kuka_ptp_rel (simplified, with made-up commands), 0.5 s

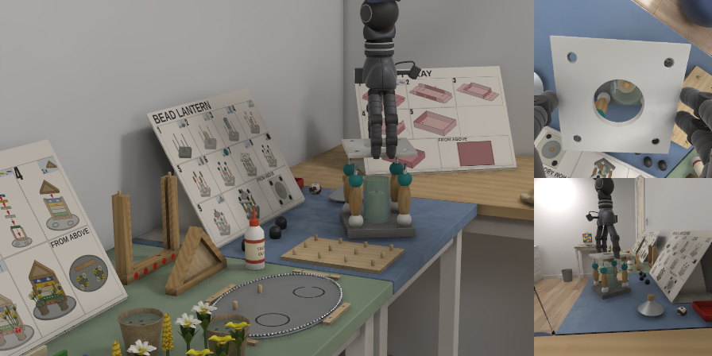R joints -5 120 -8 121 -64 18 34, 514 -622 189, -1 -1 -100, -1 100 -1, 135, tips 0 -84 176, 15 73 178, -15 73 178. Torso joints 642. Base. Camera 728 1198 538, 1 -97 -23, -100 -1 -2

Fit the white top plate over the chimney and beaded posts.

PTP_REL {A1 -1.55, A2 -0.23, A3 1.07, A4 -0.04, A5 0.48, A6 -0.05, A7 -0.27}
GRIP(119.9)
